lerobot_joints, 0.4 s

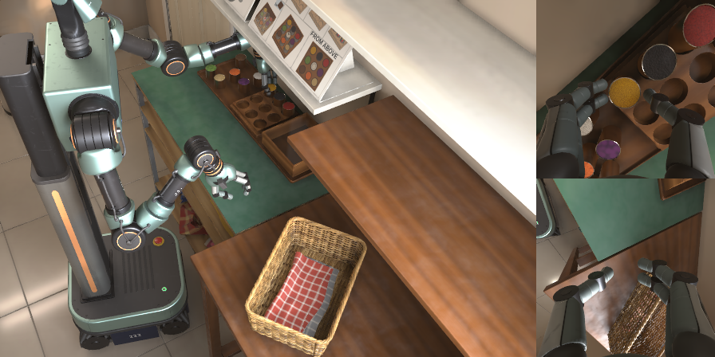R joints 0 16 140 20 -112 15, 428 -248 173, 43 7 -90, 90 0 43, 33, tips 0 -26 145, 12 25 147, -12 25 146. L joints 42 13 58 16 -89 59, 667 332 68, 21 -9 -97, -42 -91 0, 49, tips 0 34 145, 12 -33 147, -12 -33 146. Torso joints 709. Base. Camera 247 -1308 1484, 16 63 -76, 97 -22 3
{"right_j1.pos": 0.1, "right_j2.pos": 15.8, "right_j3.pos": 140.1, "right_j4.pos": 19.7, "right_j5.pos": -112.2, "right_j6.pos": 14.9, "right_grip.pos": 26, "right_thumb_x.pos": 0.0, "right_thumb_y.pos": -25.9, "right_thumb_z.pos": 145.4, "right_index_x.pos": 11.5, "right_index_y.pos": 24.7, "right_index_z.pos": 146.6, "right_middle_x.pos": -11.5, "right_middle_y.pos": 24.5, "right_middle_z.pos": 146.3, "left_j1.pos": 42.4, "left_j2.pos": 12.9, "left_j3.pos": 57.7, "left_j4.pos": 16.3, "left_j5.pos": -89.2, "left_j6.pos": 59.0, "left_grip.pos": 39, "left_thumb_x.pos": 0.0, "left_thumb_y.pos": 33.7, "left_thumb_z.pos": 145.3, "left_index_x.pos": 11.5, "left_index_y.pos": -32.8, "left_index_z.pos": 146.6, "left_middle_x.pos": -11.5, "left_middle_y.pos": -32.6, "left_middle_z.pos": 146.3, "t1.pos": 709.1, "forward.pos": 0.0, "left.pos": 0.0, "turn_left.pos": 0.0}

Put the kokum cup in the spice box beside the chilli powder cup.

{"right_j1.pos": 0.1, "right_j2.pos": 15.8, "right_j3.pos": 140.1, "right_j4.pos": 19.6, "right_j5.pos": -112.2, "right_j6.pos": 14.9, "right_grip.pos": 27, "right_thumb_x.pos": 0.0, "right_thumb_y.pos": -26.0, "right_thumb_z.pos": 145.4, "right_index_x.pos": 11.5, "right_index_y.pos": 24.8, "right_index_z.pos": 146.5, "right_middle_x.pos": -11.5, "right_middle_y.pos": 24.6, "right_middle_z.pos": 146.3, "left_j1.pos": 38.4, "left_j2.pos": 16.6, "left_j3.pos": 67.5, "left_j4.pos": 20.3, "left_j5.pos": -95.3, "left_j6.pos": 58.9, "left_grip.pos": 45, "left_thumb_x.pos": 0.0, "left_thumb_y.pos": 37.7, "left_thumb_z.pos": 145.3, "left_index_x.pos": 11.5, "left_index_y.pos": -36.7, "left_index_z.pos": 146.6, "left_middle_x.pos": -11.5, "left_middle_y.pos": -36.6, "left_middle_z.pos": 146.3, "t1.pos": 709.1, "forward.pos": 0.0, "left.pos": -0.1, "turn_left.pos": 0.0}
